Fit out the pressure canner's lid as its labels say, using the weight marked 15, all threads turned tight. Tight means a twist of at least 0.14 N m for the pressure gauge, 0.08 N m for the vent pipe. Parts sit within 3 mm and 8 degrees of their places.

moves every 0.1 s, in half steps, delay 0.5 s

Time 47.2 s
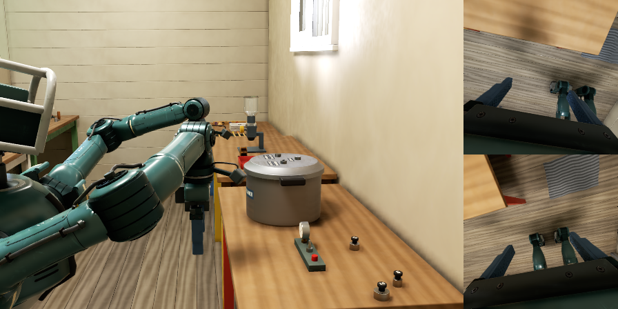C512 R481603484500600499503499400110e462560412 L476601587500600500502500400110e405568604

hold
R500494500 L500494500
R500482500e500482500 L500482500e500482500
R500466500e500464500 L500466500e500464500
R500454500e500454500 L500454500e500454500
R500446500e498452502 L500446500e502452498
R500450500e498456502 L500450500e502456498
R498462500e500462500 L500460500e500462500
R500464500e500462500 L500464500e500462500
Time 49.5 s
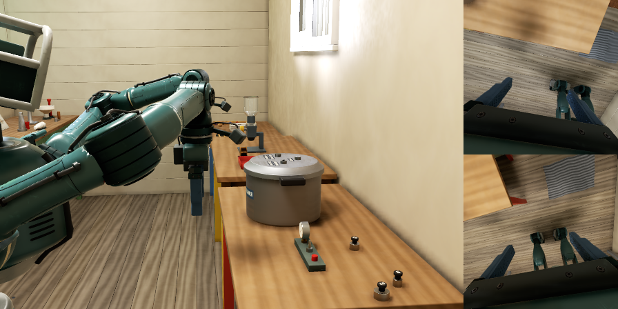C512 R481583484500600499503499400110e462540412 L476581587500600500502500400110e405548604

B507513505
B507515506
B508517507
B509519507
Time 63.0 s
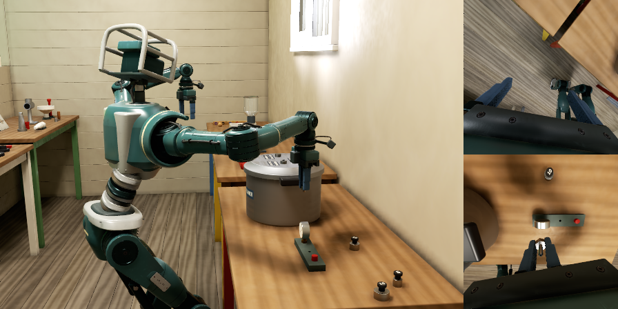C512 R557613625500600500531500405017e509567569 L450581810500600500547500412110e379548793

R489476603502482500500
R489480603500482500500
R487482606500482500500
R487484606502482500500
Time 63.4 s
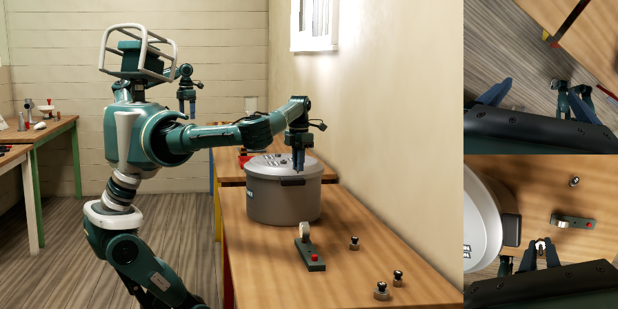C512 R555604646500600499544499410017e518561582 L450581810500600500547500412110e379548793

R489486605502482500500
R489490605500482500500
R487492606500482500500e495484602
R487494606502484500500
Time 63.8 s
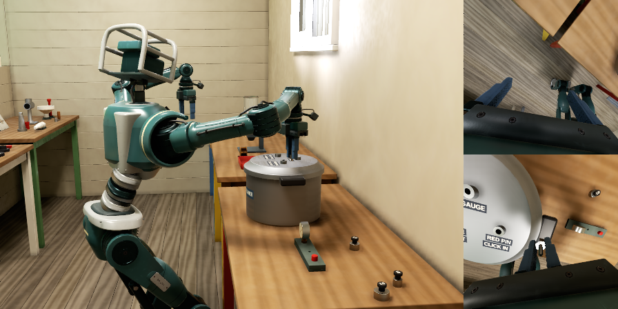C512 R553598669500600499555499417017e525556600 L450581810500600500547500412110e379548793

R488496601502484498500
R491502586502486498500
R492504572502488500500
R495506548502492500500
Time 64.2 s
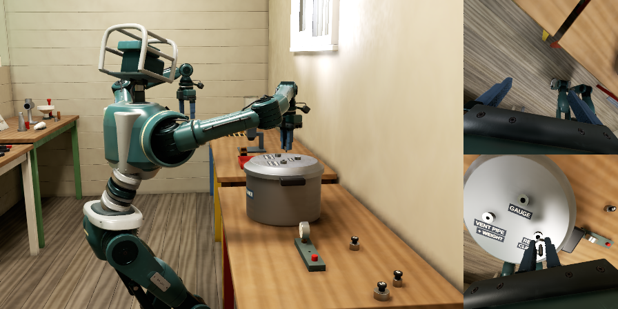C512 R550595691500600499566500425017e527553621 L450581810500600500547500412110e379548793

R497510530500496500500
R501508512
R501502504
hold
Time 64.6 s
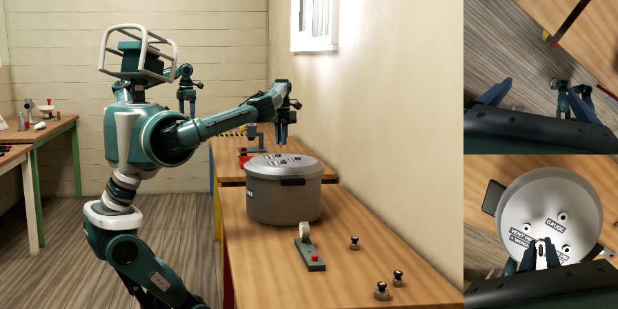C512 R548595713500600499575500433017e524552643 L450581810500600500547500412110e379548793

hold
R500500500
hold
hold
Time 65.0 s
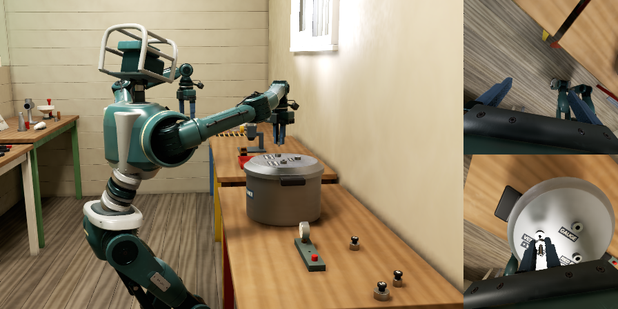C512 R547596720500600500577500436017e521553651 L450581810500600500547500412110e379548793

R500502498
R498506498
R496508499
R494510499
R496510499
R498510498
R500510500
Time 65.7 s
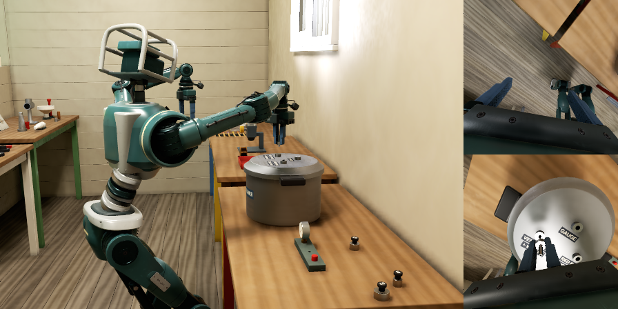C512 R547596720500600500577500436017e522553650 L450581810500600500547500412110e379548793

R500510500
R500510500
R500512500
R500512500
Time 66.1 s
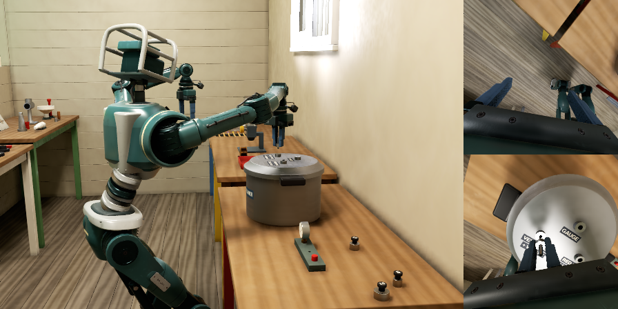C512 R546599720500600500577500436017e522554649 L450581810500600500547500412110e379548793

R500510500
R500510500
R500510500
R500510500
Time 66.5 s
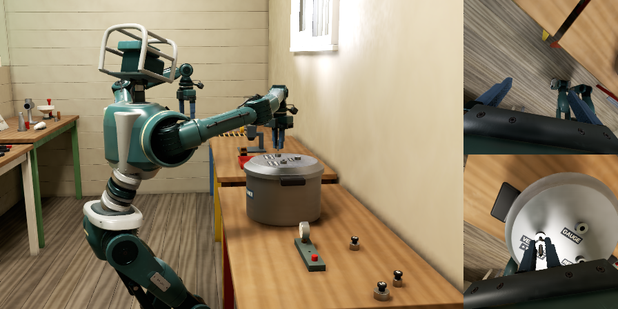C512 R546601720500600500577500436017e523555649 L450581810500600500547500412110e379548793

R500510500
R500510500500500498500
R500512500
R500500500500500500500
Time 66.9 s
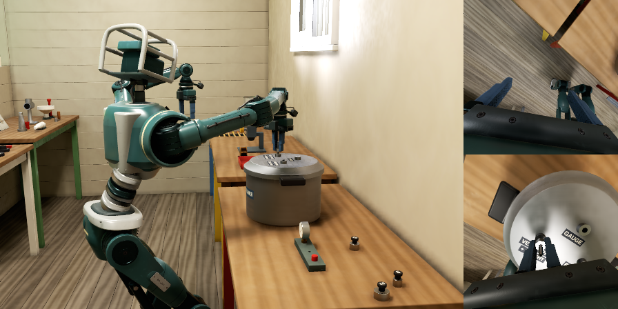C512 R546603720500600500577500436017e523556649 L450581810500600500547500412110e379548793

hold
hold
hold
hold
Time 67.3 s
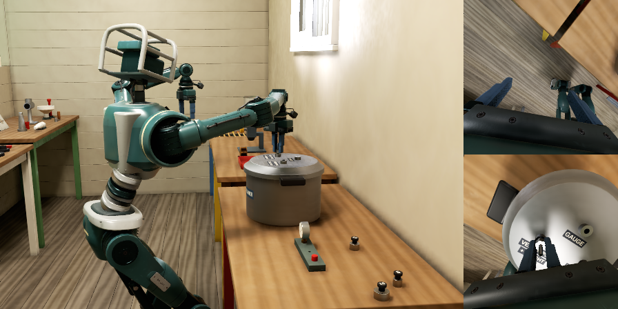C512 R546605720500600500577500436017e523557649 L450581810500600500547500412110e379548793

hold
R500500498500542500500
R500502498500586500500
R500502498500606500500
R500502498500608500500
R500502498500606500500
R500502498500606500500
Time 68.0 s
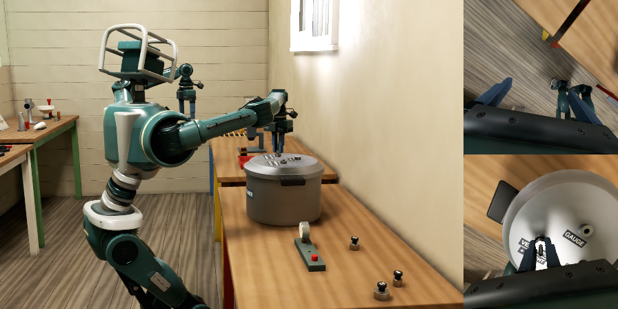C512 R546605720500600500577500436017e523557649 L450581810500600500547500412110e379548793

R500502498500606502500
R500502498500606500500e498490498
R500502498500608500500
R500502498500602500500
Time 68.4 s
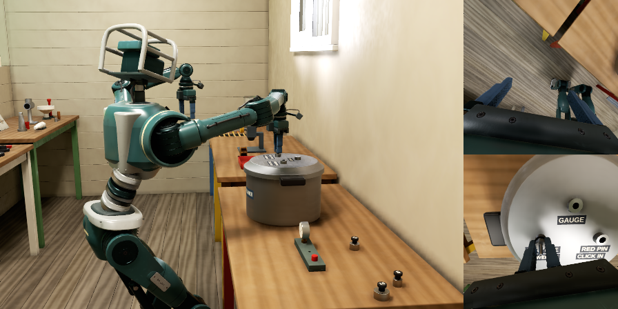C512 R546605720500600500518500402017e523556649 L450581810500600500547500412110e379548793

R500502498500578500500
R500502498500552500500
R500502498500538500500
R500502498500534500500
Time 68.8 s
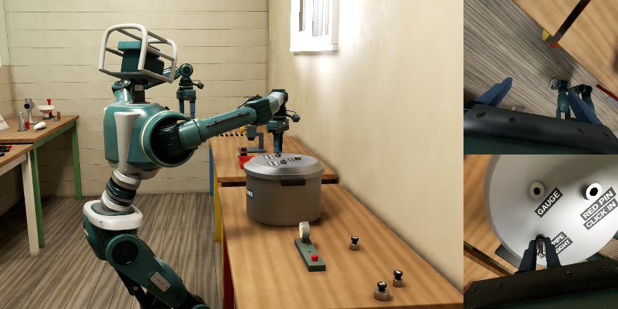C512 R546605720500600500443500418017e523555649 L450581810500600500547500412110e379548793

R500502500500534500500
R500502500500540500500
R500502500500564500500
R500502500500590500500e495488497
